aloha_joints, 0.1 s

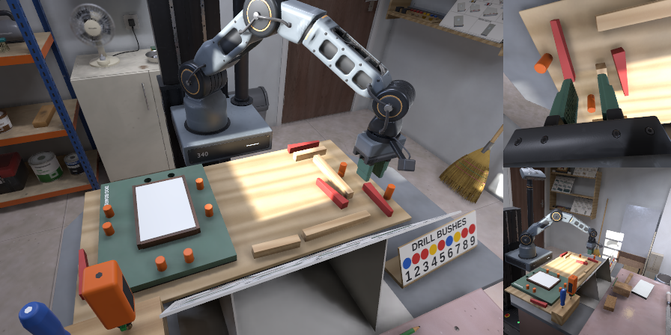R joints -34 42 76 -1 61 35, 521 304 964, 3 -1 -100, 0 -100 1, 30. Torso joints 505. Base. Camera 932 -168 1420, -72 28 -63, 35 94 1
[-0.590, 0.728, 1.335, -0.026, 1.061, 0.605, 0.32, 0.505, 0.000, 0.000, 0.000]

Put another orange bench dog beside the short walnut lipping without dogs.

[-0.646, 0.906, 1.061, -0.003, 1.166, 0.650, 0.32, 0.505, 0.000, 0.000, 0.000]
